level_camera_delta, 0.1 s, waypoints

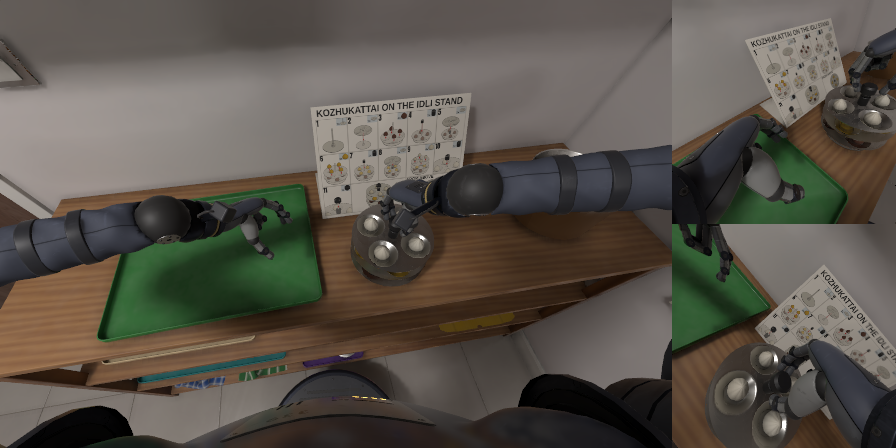R 132 474 336, 1 100 0, -47 1 88, 37, tips 15 21 125, 23 72 126, 6 72 125, -10 42 59, -21 39 54. L -127 489 312, 49 86 -12, -25 0 -97, 76, tips 15 -1 124, 24 -92 125, 6 -92 125, -10 -40 66, -21 -39 60. Base. Head -3 55. Camera 641, 0 82 57, 100 0 0

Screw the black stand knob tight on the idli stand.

R501500500500463501499t500501500i500499500m501501500r500497504l500500502 L500500501500500500499t500500500m500500500r500499499l500500500 B500500500 E497498
